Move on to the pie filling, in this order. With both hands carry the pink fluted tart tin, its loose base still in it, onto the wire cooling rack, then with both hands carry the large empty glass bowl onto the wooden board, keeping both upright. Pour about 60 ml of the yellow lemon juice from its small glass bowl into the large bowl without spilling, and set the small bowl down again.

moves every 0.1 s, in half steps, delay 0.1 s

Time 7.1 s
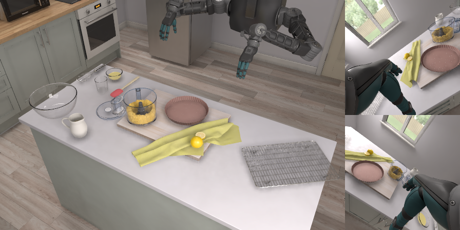C539 R497710703499600500447500415096t515488623i521606624m504606625r487607622e503710800 L595726619501600500553500585096t515512623i521394624m504394625r487393622e692712649

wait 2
Li501500500r500511501
Li502500500m501500500r500542494
Li502500500m502500500r502563467
Lr503551448
Lr503524456
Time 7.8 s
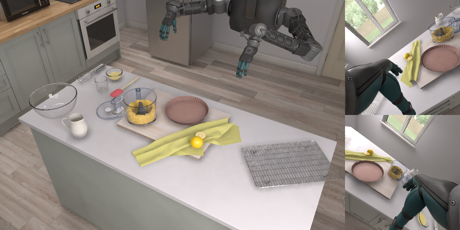C539 R497710703499600500447500415096t515488623i521606624m504606625r487607622e503710800 L595726619501600500553500585096t515512623i523395624m506394625r489457591e692712649

Lr501504478
Lr500500492
Lr500499496
Lr500499497
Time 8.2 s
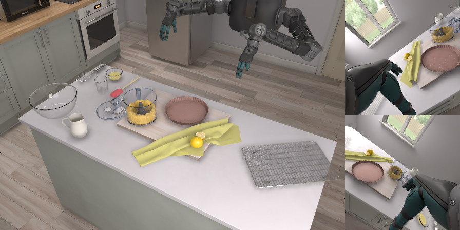C539 R497710703499600500447500415096t515488623i521606624m504606625r487607622e503710800 L595726619501600500553500585096t515512623i523394624m506394625r490460567e692712649

Ri501500500r500489501
Ri502500500m501500500r500458494
Ri502500500m502500500r502437467
Rm502500500r503449447
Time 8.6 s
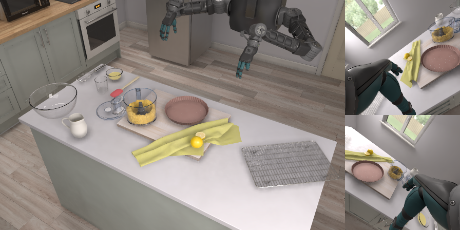C539 R497710703499600500447500415096t515488623i522605624m504606625r487577620e503710800 L595726619501600500553500585096t515512623i523394624m506394625r490460566e692712649

Rr502478457
Rr501496479
Rr500499493
Rr500500495
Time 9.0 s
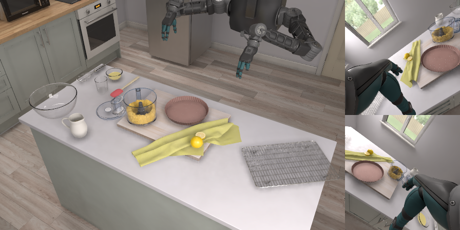C539 R497710703499600500447500415096t515488623i523606624m506606625r490540570e503710800 L595726619501600500553500585096t515512623i523394624m506394625r490460566e692712649

B505500497
B518500489
B535500479
B549501471
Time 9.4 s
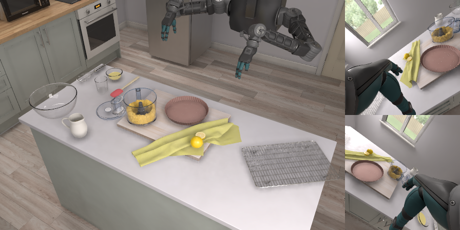C539 R494711702499600500445500416096t515488623i523606624m506606625r490540566e500710799 L590727617501600500555499584096t515512623i523394624m506394625r490460566e685712642

B553502469
B547502472
B532502481
B514501491
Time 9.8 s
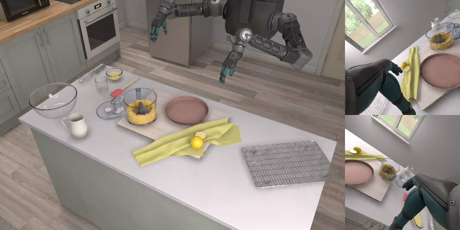C539 R477710696499600500438499421096t515488623i523606624m506606625r490540566e494710793 L565726603501600500562500579096t515512623i523394624m506394625r490460566e666712623

hold
hold
hold
hold
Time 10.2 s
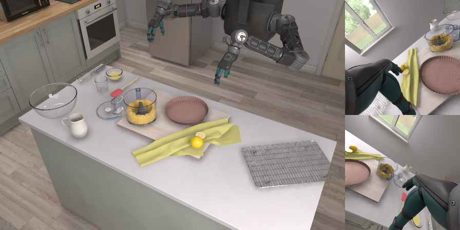C539 R477710697499600500438500421096t515488623i523606624m506606625r490540566e493710793 L565727603501600500562499578096t515512623i523394624m506394625r490460566e665712623

hold
hold
hold
R503500499
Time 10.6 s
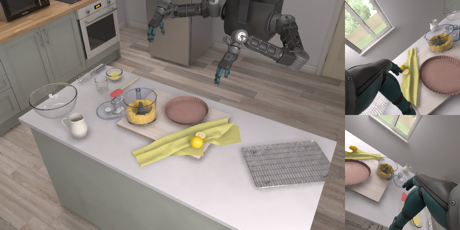C539 R477710697499600500438500421096t515488623i523606624m506606625r490540566e493710793 L565726603501600500562500578096t515512623i523394624m506394625r490460566e665712623

R506502494497498497500
R513506488494496492500
R521508482493494489500e500498500
R530510476491492484500e500498500
